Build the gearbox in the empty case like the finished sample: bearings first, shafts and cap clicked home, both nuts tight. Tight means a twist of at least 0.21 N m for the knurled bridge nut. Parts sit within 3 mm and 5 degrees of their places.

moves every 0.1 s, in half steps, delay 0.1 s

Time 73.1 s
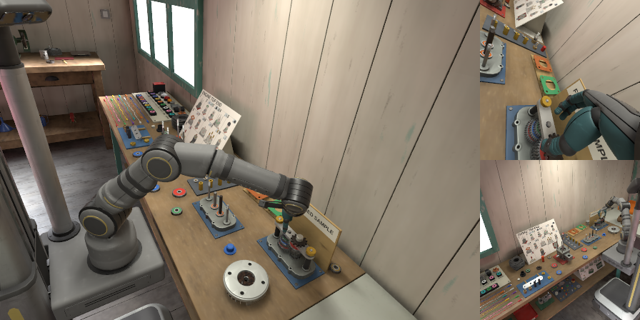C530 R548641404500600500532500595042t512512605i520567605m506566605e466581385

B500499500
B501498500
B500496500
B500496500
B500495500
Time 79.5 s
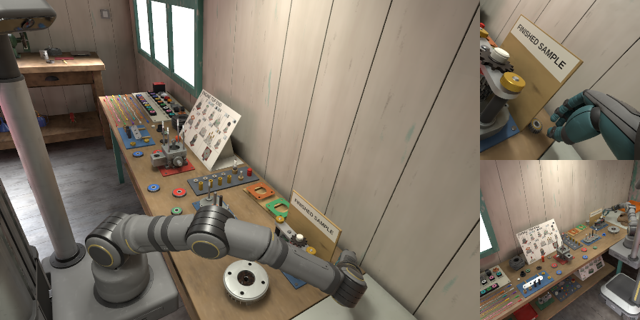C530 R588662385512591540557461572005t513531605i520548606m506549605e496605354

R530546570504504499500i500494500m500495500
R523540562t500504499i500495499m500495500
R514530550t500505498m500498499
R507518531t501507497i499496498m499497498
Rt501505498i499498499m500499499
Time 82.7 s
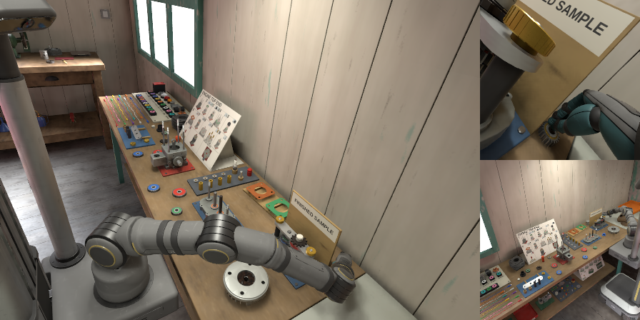C530 R591675392514592536560463571000t512540604i521543606m505545605e499611357

R491500471485508501500t501504499i498497499m500497499
R494500479490506502500t501505498m500497498
R495494487
R498482494
R499474498t501504499i499497499
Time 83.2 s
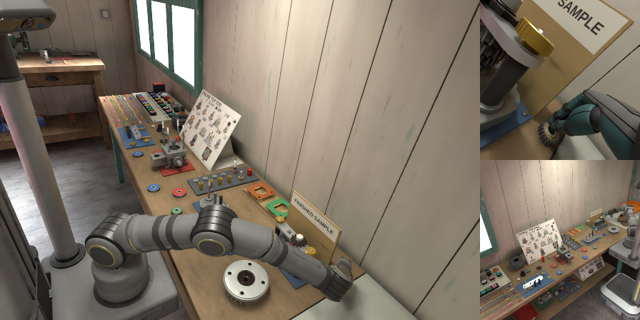C530 R589674386514595526564471571000t512539604i520543606m505545605e497605357

Rt501503498m500498499
R501490502t501505498i499497498m500497499
Rt501506497i499496498
Rt502508497i499495498m500496498
R500498500t502509497m500496498
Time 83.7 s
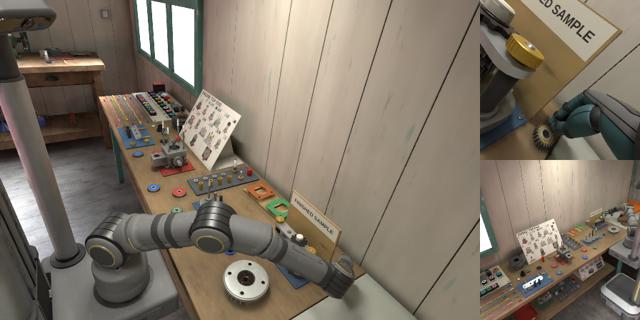C530 R589671386514595526564471571000t512539604i520543605m505544605e496604357

R500498500496500501500t501506498i499497499m500497499
R500498500491500505500t501494500i500507500m501507500
R501498502484500508500t500479501i501519501m501518501
R501498502478500510500t501476501i500521500m500521500
R499496503474500512500t500479500i500517499m500516500
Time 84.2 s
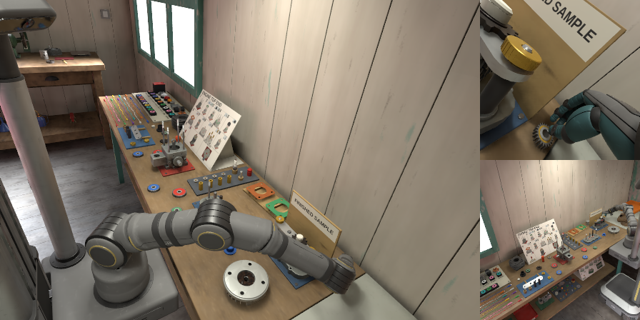C530 R589671386510598519565479573022t513524605i521558606m506559606e497603360

R499496503473500514500i499509499
R499498503475500514500
R501500502477500513500
R501498502482498509500
hold
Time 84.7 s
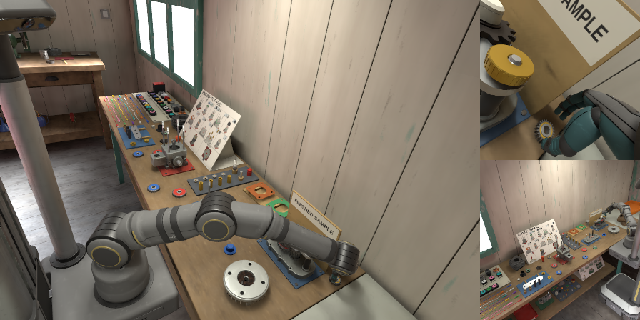C530 R589671386501600502566498575041t513513604i520567605m505567605e498605367

hold
hold
R498512501500502500500
R498524501
R498532501
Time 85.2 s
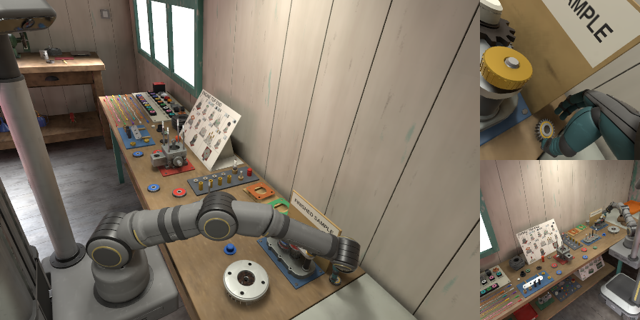C530 R589672386500600500566500575042t513512604i520567605m505567605e498605368

R499530498
R499520498
hold
hold
hold
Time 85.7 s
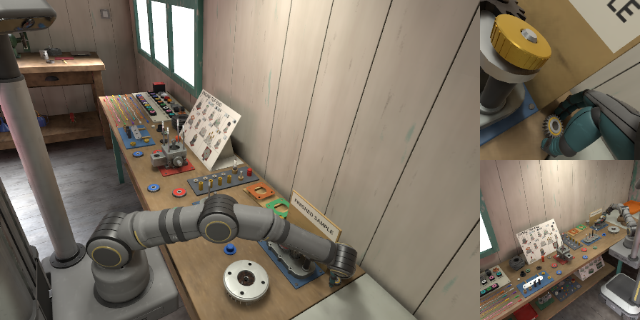C530 R589677386500600500566500575042t513512604i520567605m505567605e499607367

Rt500503500i500497500m500497500
Rt500505500i500495500m500495500
Rt500505500
Rt500504500i500495500m500495500
Rt500504500i500496500m500495500
Ri500496500m500495500
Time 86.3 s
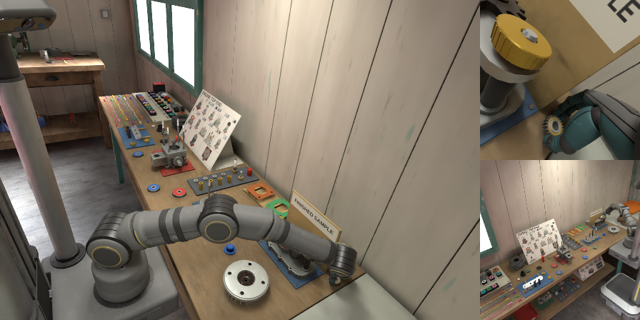C530 R589677386500600500566500575029t513518604i520560605m505560605e499607367

Rt500504500i500496500m500495500
Rt500499500i500495500m500501500
Rt500502500i500499500m500499500
Rt500507499i500499500m500497499
Rt501510498i500499499m500495498
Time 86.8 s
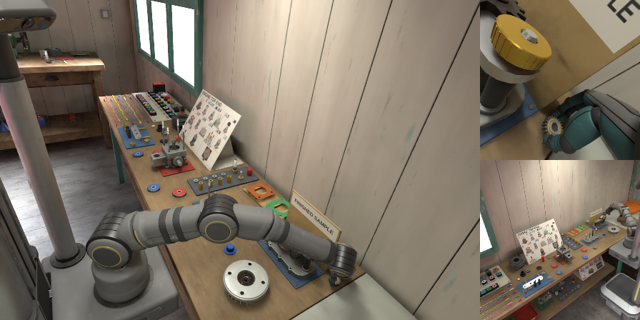C530 R589677386500600500566500575028t513517605i520557606m505559606e499607367

Rt501507499m500497499
R500498500t501507499i499497499m500496499
R500486500
R499470498t500507498
R493442486
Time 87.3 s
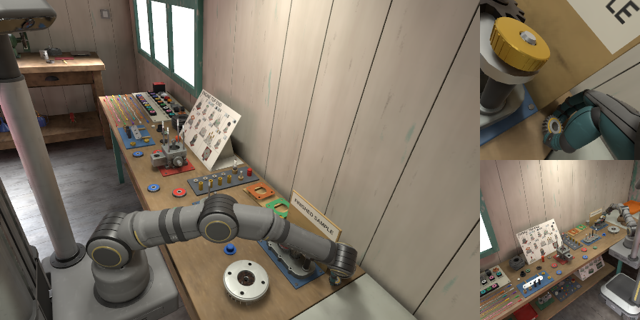C530 R589675386500600500566500575026t513519605i520558605m506558605e498606367

R483420472
R466404459t500508498
R451402454t500509498i500496499m500495498
R437402457501506502500t500510498i500495499m500494498
R428404467501512502500
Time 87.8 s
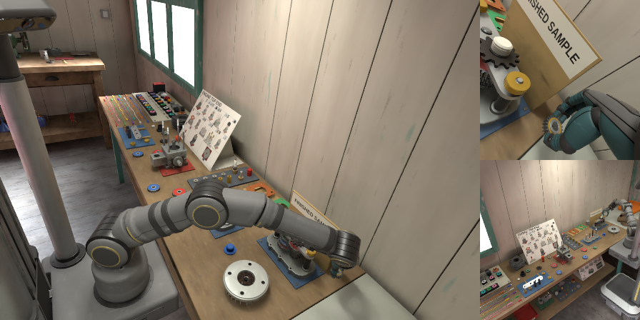C530 R582658379501600500566500575026t513520604i520558605m506558605e493595365

R419410488499520503500
R411418508498528501500
R408434534498532501500
R415450551500534500500
R431470556501528502500
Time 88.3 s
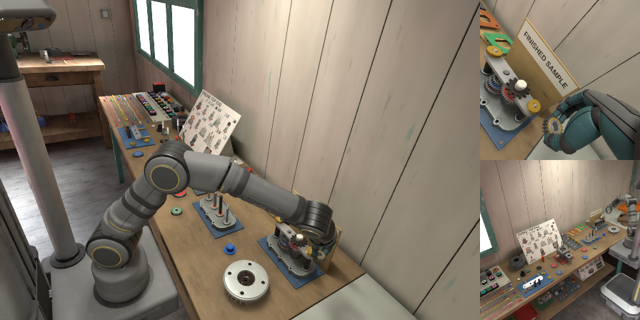C530 R563640381500600499580500560026t513519604i520557605m506558605e469572369

R452484548501520502500
R475494531
hold
hold
hold
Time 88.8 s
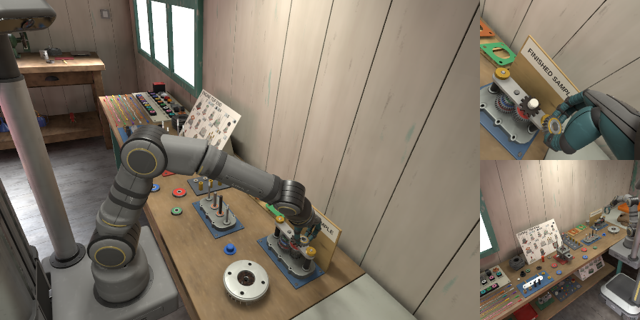C530 R557638387500600500585500553026t513519604i520557605m506558605e461569371

hold
B496504500
B490511500
B482521501
B475529501
B468536502
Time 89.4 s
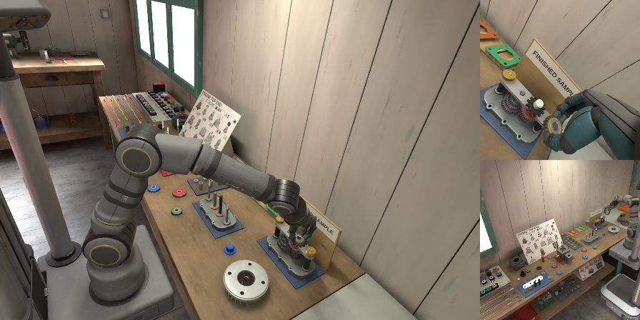C530 R550639389499600500585501553026t513519604i520557605m506558605e452569374

B463542502
R497498499500502500500 B459547502
B456551502
R498498501 B454553502
B453553502
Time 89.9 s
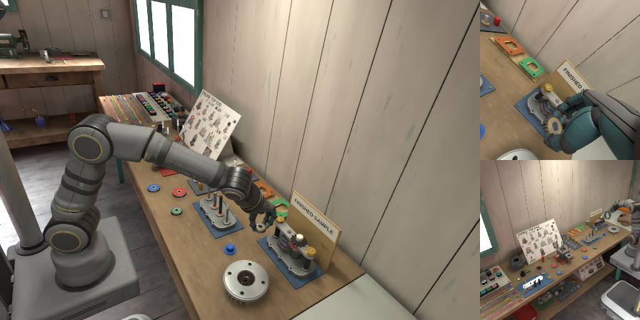C530 R524638398499600500585501553026t513519604i520557605m506558605e428569381

B453552502
B455550502
B458547502
B463542502
B468536501
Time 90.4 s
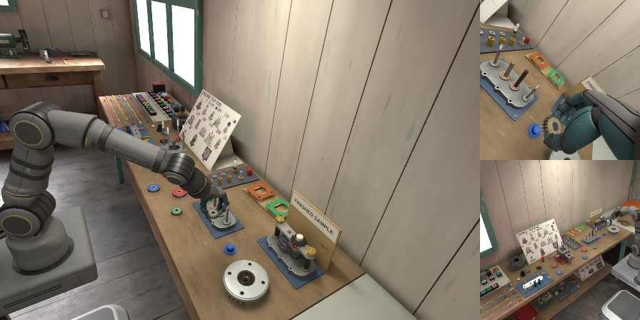C530 R486638410500600500585501553026t513519604i520557605m506558605e389569393

Rt502510498 B475529501
B482521501
B490513501
hold
hold
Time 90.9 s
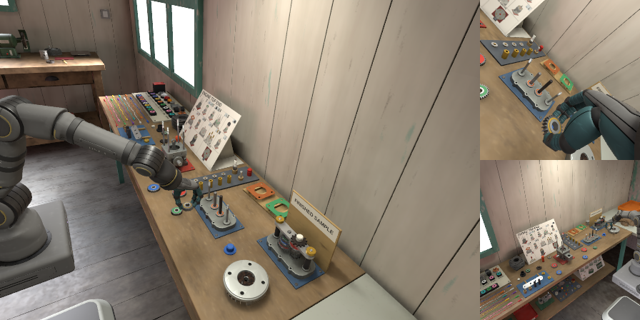C530 R471638415500600500584500554026t514519604i520557605m506558605e377569396

hold
hold
hold
R512502515
R525506533
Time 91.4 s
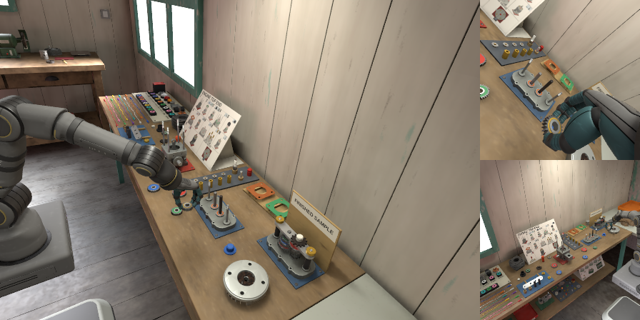C530 R472638415499600500584501554026t514519604i520557605m506558605e377569396

R544510560t499510498
R560516580500502500500
R570518596
R574520600
R571522599501502497500
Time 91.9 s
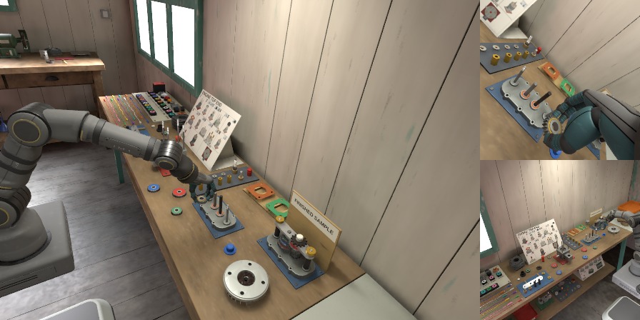C530 R483641429499600500585501553026t513519604i520557605m506558605e386574401

R569524594
R555526573
R539526552
R521520526
R509510512
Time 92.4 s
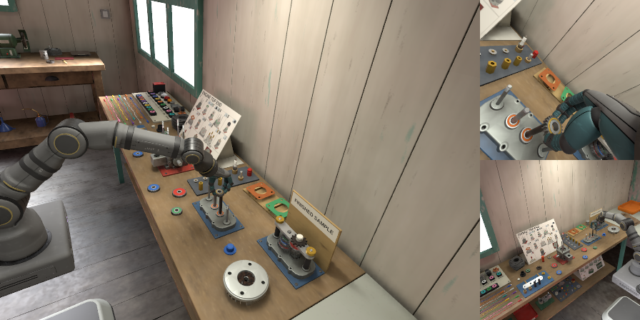C530 R495647445500600500585500552026t513519604i520557605m506558605e399586410

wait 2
R500498500
hold
R502500499499500498500
R504504499499500496500
R504510499
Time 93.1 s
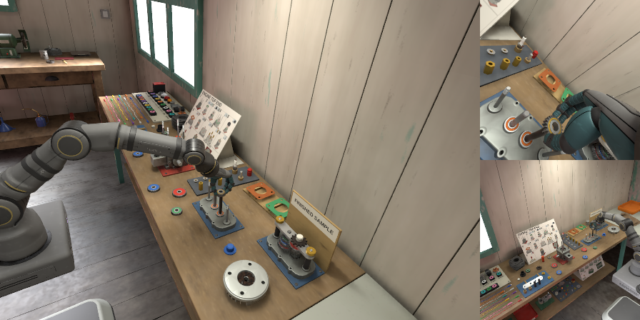C530 R496647446501600500585500552026t513519604i520557605m506558605e400588411

R502516499
R500530500
R499548498
R499574498t502510498
R500588500
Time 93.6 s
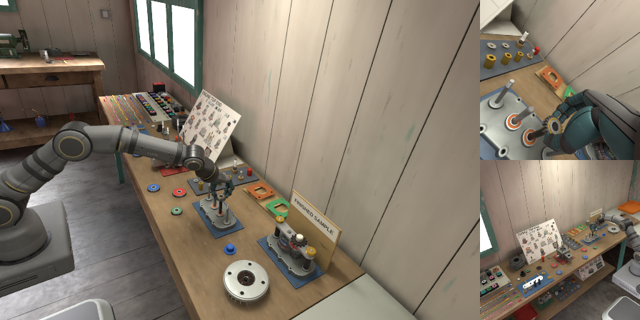C530 R496654446502600499585499552026t513519604i520557605m506558605e401588411

R500582500
R500562500
R500536500
Rt500509498i499497499m499496498
Rt500507499m499496499
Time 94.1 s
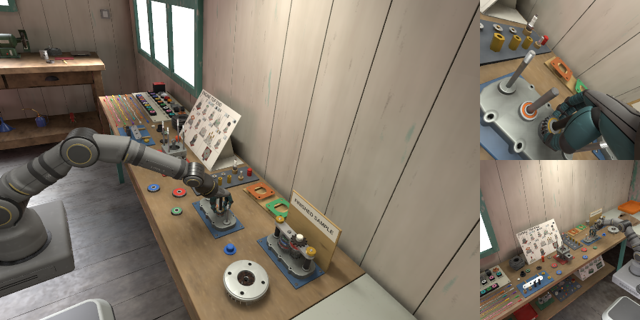C530 R497668446502600499585499552026t514519604i520557605m506558605e404593411

Ri499498500
Rt499507499
Rt500505499i500498500m500497499
Rt500502500i500499500m500499500
R499496498t500499500i500500499m500501500
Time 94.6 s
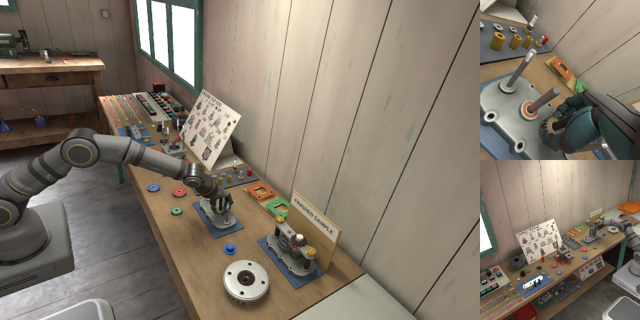C530 R497668446502600499585499552027t513519604i520558605m505558605e404593411

R499490498t500499500i500501500
R499484498t500498500i500502500m500502500
R500474500t500498500i500503500m500503500
R500464500t500493500i500508500m500508500
R500448500t500488500i500513500m500513500
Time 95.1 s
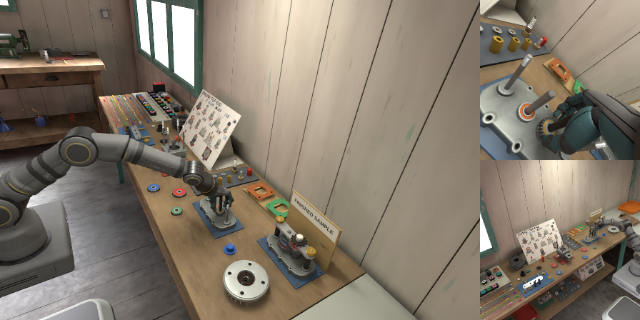C530 R496665446502600499585499552032t513516605i520561605m505561606e404592411

R500434500t500484500i500516500m500516500
R500420500t499488500
R498412501500504500500
R488410509500516500500
R472420521500530500500i500501500
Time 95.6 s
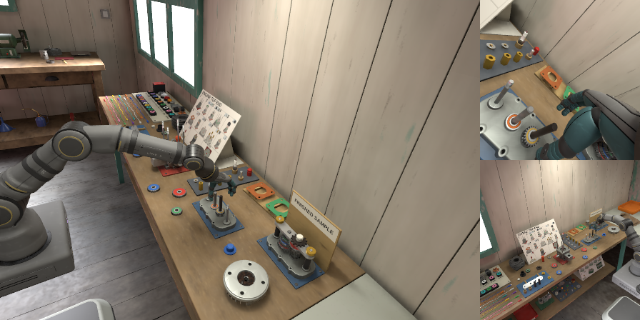C530 R496650446502600499586499551065t513500605i520578605m505578606e401588411

R451446535500540500500
R437474547500542500500
R428498553501544502500
R427514555503544501500
R427524555503544501500
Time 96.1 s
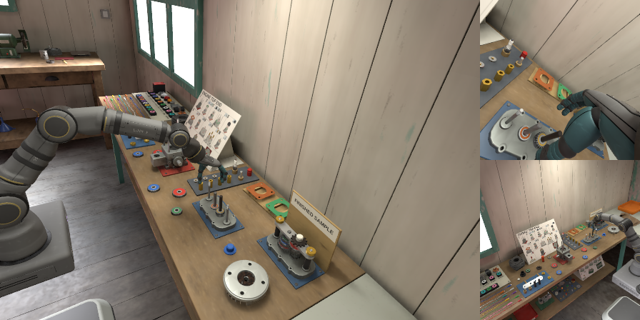C530 R483642456501600499598499522066t512499605i520578605m505578606e386580422

R429528554500544500500
R429530554500544500500e437516566
R429532554500546500500
R429534554501546502500
R430538552501544502500
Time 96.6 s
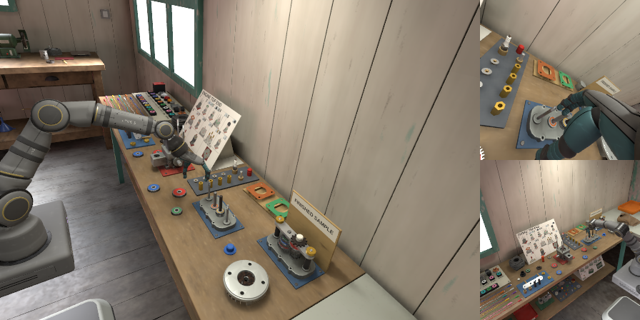C530 R468649468501600500599499489066t512499605i520578605m505578606e373583435

R433544549501544502500
R437550547500544500500
R441560543500544500500
R452568537500542500500
R467566525501530502500
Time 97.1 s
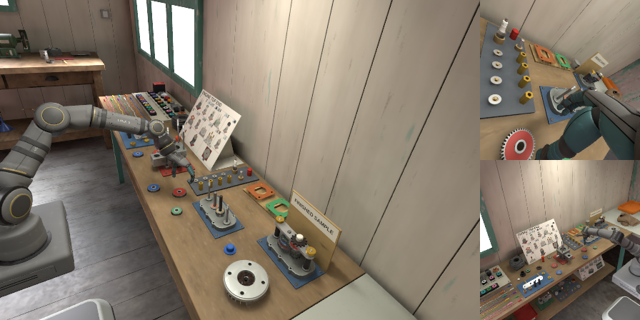C530 R455660478501600500591499457066t512499605i520578605m505578606e366593446

R481556513
R491536505
hold
hold
R501500497
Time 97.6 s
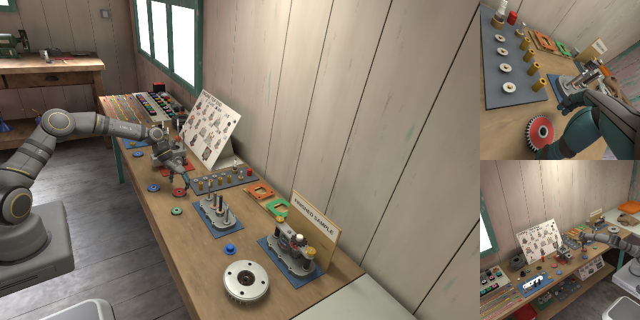C530 R452668480500600500587500451066t512499605i520578605m505578606e365597449

hold
R501502497
R501518497
R500536496
R500548496
R501546497502498499500
R500530500
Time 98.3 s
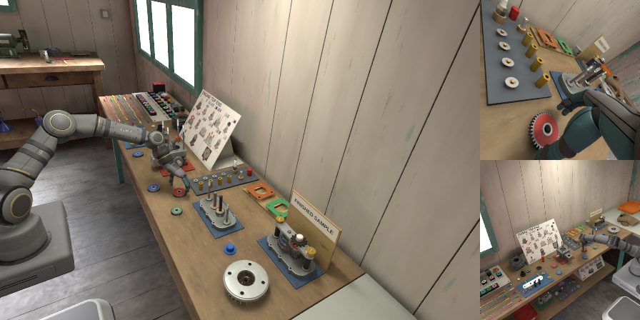C530 R452674480500600500587500451066t512499605i520578605m505578606e366600450

R500514500
R500504500500500500500
hold
hold
Rt500502500i500497500m500498500
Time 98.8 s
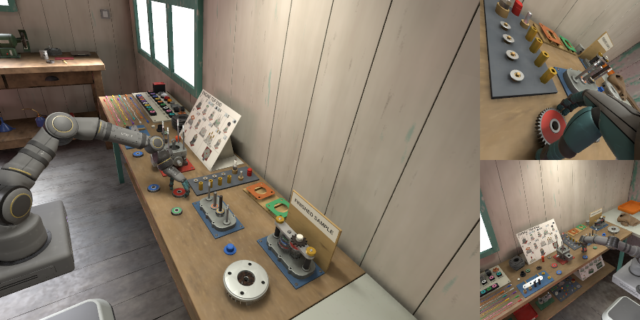C530 R452677480500600500588500452066t512499605i520578605m505578606e366601451

Rt500504500i500495500m500496500
Rt500504500i500495500m500496500
Rt500504500i500495500m500495500
Rt500504500i500495500m500495500
Rt500504500i500495500m500495500
Rt500504500i501500500m501495500
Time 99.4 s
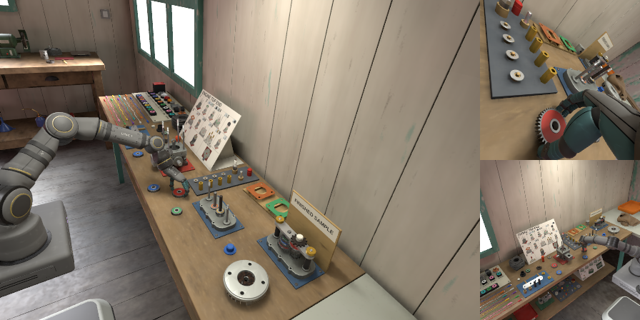C530 R452677480500600500588500452054t512505605i520571605m505571606e366601451

Rt500499500i500501500m501495500
Rt500502500i500498500m500499499
Rt500507500i499496500m500497499
Rt501512500i500494500m500496499
Rm500495499
R501496497t501512499i500494500m500494499
R501484497
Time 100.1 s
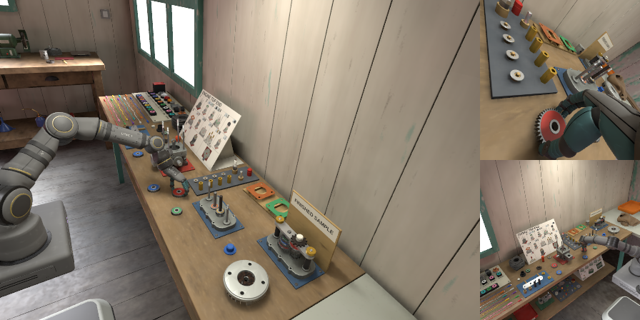C530 R452677480500600500588500452050t513507605i520569605m506569605e366601451

R501468497500498500500
R501444497500486500500
R503422497500472500500
R509408495500462500500
R514402491500458500500
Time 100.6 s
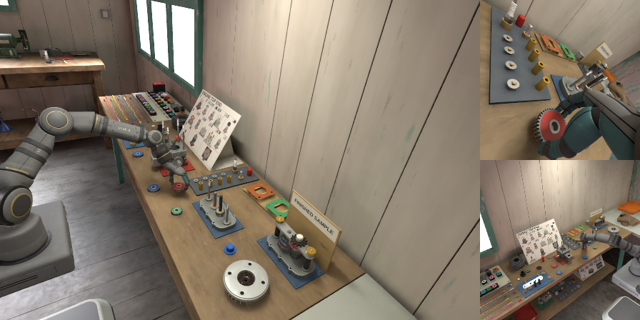C530 R452665480500600500593500463050t513507605i520569606m506569605e364593446

R522404485499456498500
R531410480499456498500
R541418474500458500500
R554430467500458500500
R566446458500458500500
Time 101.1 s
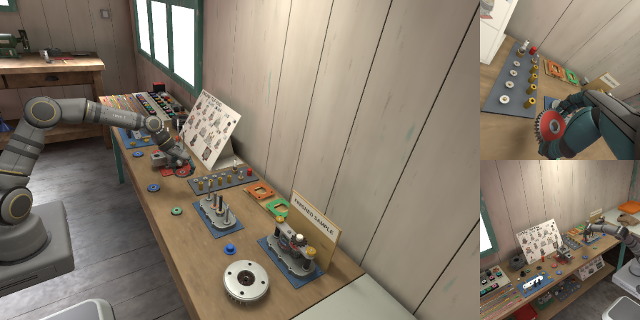C530 R458648476500600500600500492050t513507604i520569606m506569605e366582437

R572464454500456500500
R579482449500456500500
R581496448500456500500
R583506448500456500500
R581512448500456500500
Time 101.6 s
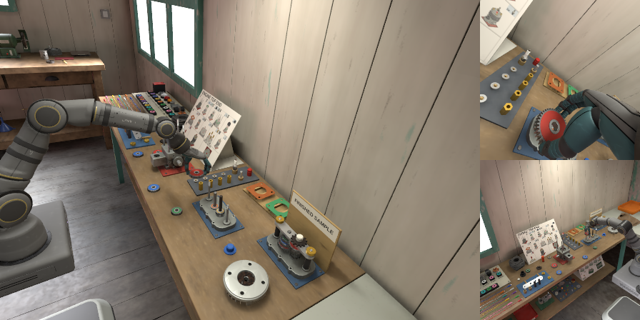C530 R475643465500600500596500527050t513507604i520569606m506569605e381579424

R580520451500456500500
R576526452500460500500
R560532461500470500500
R541532472
R520524486
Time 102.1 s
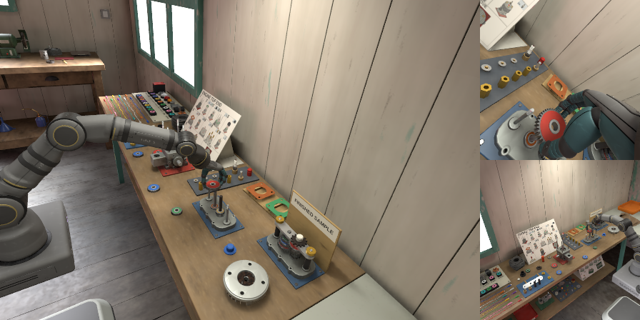C530 R490649456500600499586501551050t513507604i520569606m506569605e396586416

R509512495501498497500
hold
R499498498
hold
hold
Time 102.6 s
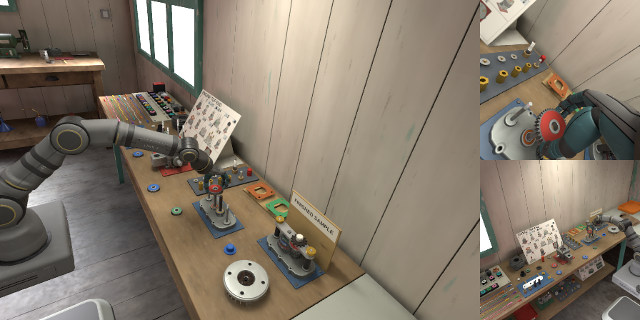C530 R491651455501600500586500552050t513507604i520569606m506569605e397586415

R500500500503500503500
R502502499506500504500
R502508499506500504500
R499514498
R499526498
R499542498
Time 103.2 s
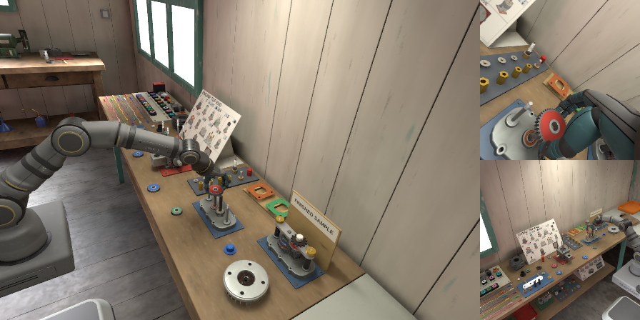C530 R491652455499600503586500552050t513507604i520569606m506569605e398587414

R500560500
R500570500
R500564500
R499550498
R499526498
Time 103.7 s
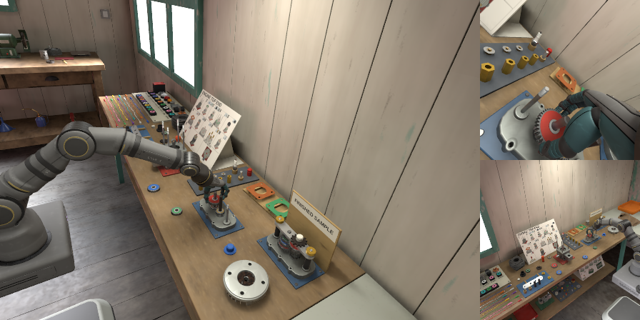C530 R491665455498600503586500552050t513507604i520569606m506569605e401590415

hold
hold
hold
R500498500
hold
Rt501505500i500497500m500497500
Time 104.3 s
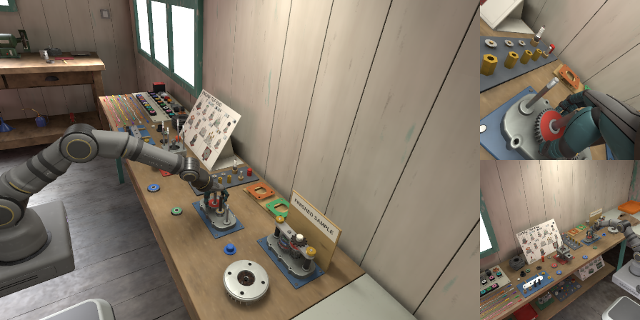C530 R491668455499600503586500551049t513507604i521569606m506569605e402591414

Rt500501500i500501500m500500501
R499494498t500499500m500501500
R499490498t500499500i500502500m500502500
R499484498t500498500i500502500m500502499
R500474500t500497500i500503500m500503500
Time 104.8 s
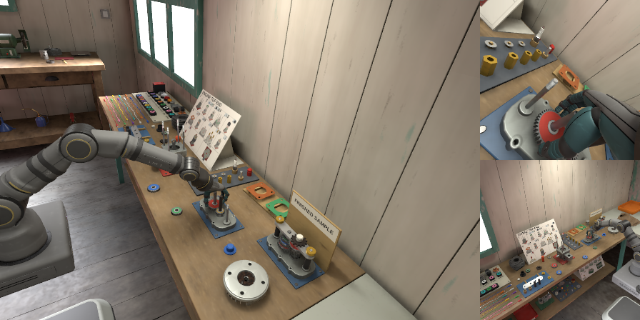C530 R491667455499600503586500552052t513506604i521571606m506571606e402591414

R500462500t500494500i500507500m500507500
R500452500
R500440500i499504500
R500428500
R489426498500492500500
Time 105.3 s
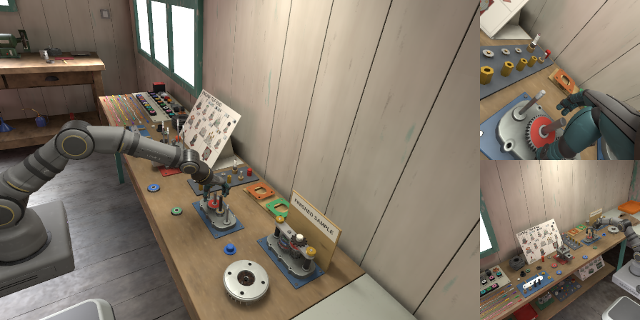C530 R491660455499600503586500552065t513500605i521578606m506578606e400589414

R466432496500478500500
R441454492500466500500
R421484489497460499500
R410512487497458499500e459454464
R406530488497456499500
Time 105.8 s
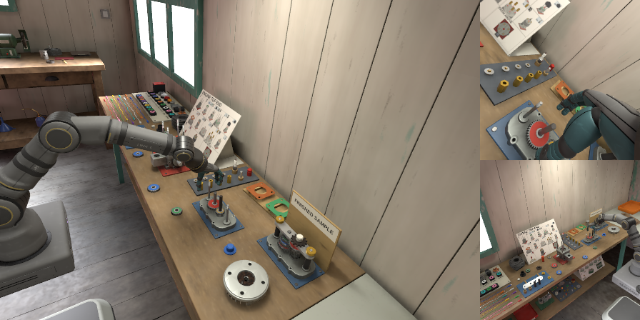C530 R483648454499600502576499564066t513500605i520578606m506578606e394581409

R408540488498456501500
R412548488498456501500
R419556488498456501500
R426564489499458498500
R441566492499464498500
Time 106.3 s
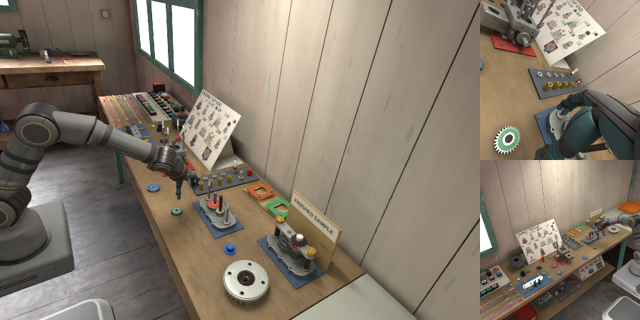C530 R461658452500600500549500587066t513500605i520578606m506578606e387574401

R462560495500476500500
R482544496
R493526498
hold
hold
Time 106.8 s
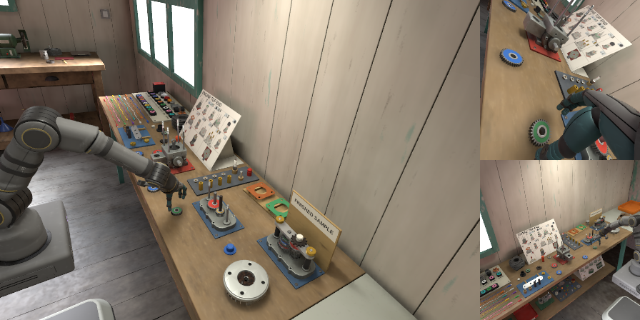C530 R455668451500600500537500593066t513500605i520578606m506578606e390576399

hold
R503518501t500503500i500499500m500498500
R504536500498498501500t500505500i500497500m500495500
R504550500
R502546499t500505500i500497500m500495500
